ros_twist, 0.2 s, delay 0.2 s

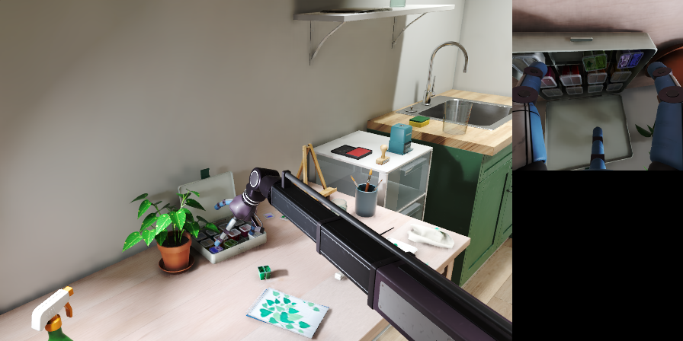R 977 -244 89, 58 9 -81, 44 80 40, 142, tips 0 -82 147, 70 41 146, -71 41 147. Camera -3 564 803, 67 -64 -38, -70 -72 -2

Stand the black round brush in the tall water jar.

twist: {linear: {x: -0.213, y: -0.052, z: -0.009}, angular: {x: -0.11, y: 0.06, z: 0.08}}
gripper: {position: 0.113}
thumb: {thumb_x: 0.000, thumb_y: 0.020, thumb_z: 0.000}
index: {index_x: -0.033, index_y: -0.019, index_z: 0.002}
middle: {middle_x: 0.028, middle_y: -0.015, middle_z: 0.002}
